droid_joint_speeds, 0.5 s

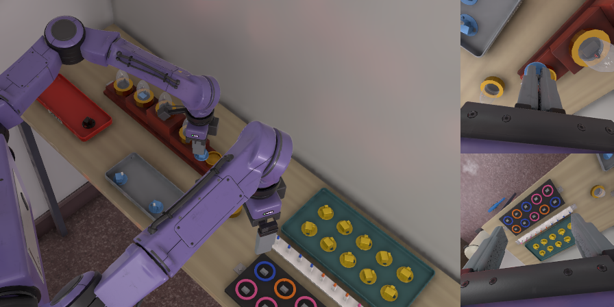R joints 152 22 41 67 10 -126 70, 520 -212 415, 0 0 -100, 0 100 0, 94. L joints 107 40 69 88 -46 -98 44, 558 198 111, -1 0 -100, 51 86 0, 7. Torso joints 736. Base. Camera 260 -685 1323, 24 55 -80, 94 -35 5

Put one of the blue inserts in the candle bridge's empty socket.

[0.00, 0.00, 0.00, 0.01, -0.01, 0.01, 0.00, 0.00, -0.12, -0.11, -0.06, -0.21, -0.07, 0.15, 0.10, 0.95, 0.002, 0.000, 0.000, 0.000]
